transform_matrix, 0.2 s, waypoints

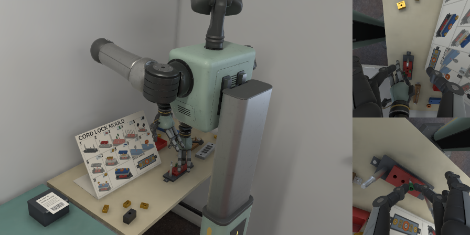R 269 -161 72, -5 4 -100, -72 69 6, 6, tips 0 -13 144, 23 78 145, 0 11 146, -23 78 145. L 284 -19 233, 0 0 -100, 99 11 0, 66, tips 0 43 145, 23 -102 129, 0 -41 147, -23 -98 133. Base. Camera -629 968 1018, 58 -68 -44, -73 -68 8
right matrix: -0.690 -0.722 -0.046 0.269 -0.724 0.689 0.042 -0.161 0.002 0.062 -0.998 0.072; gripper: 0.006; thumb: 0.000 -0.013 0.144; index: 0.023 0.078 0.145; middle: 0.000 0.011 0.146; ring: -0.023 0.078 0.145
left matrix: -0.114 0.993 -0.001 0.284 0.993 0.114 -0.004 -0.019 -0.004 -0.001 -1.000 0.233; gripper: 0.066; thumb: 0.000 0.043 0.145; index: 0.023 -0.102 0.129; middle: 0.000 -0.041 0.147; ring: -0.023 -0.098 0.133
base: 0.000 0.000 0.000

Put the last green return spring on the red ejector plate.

right matrix: -0.683 -0.729 -0.041 0.271 -0.730 0.682 0.046 -0.162 -0.005 0.061 -0.998 0.066; gripper: 0.000; thumb: 0.000 -0.002 0.140; middle: 0.000 -0.006 0.138
left matrix: -0.115 0.993 -0.002 0.284 0.993 0.115 0.007 -0.019 0.008 -0.001 -1.000 0.233; gripper: 0.067; thumb: 0.000 0.044 0.145; ring: -0.023 -0.102 0.129
base: -0.001 0.001 0.000
